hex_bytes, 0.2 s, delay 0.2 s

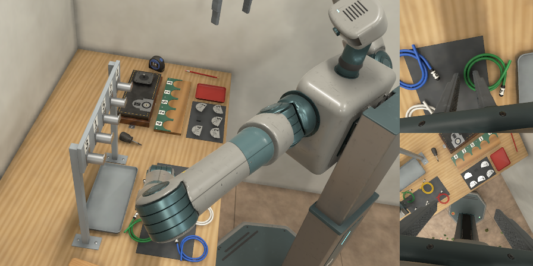R 170 611 1182, 0 100 0, 74 0 68, 128. L -3 1152 742, 0 100 1, -99 0 14, 29. Camera 1173, 8 69 72, 99 -12 0

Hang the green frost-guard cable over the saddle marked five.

8008008008008008000007FE7F483D800800800C50
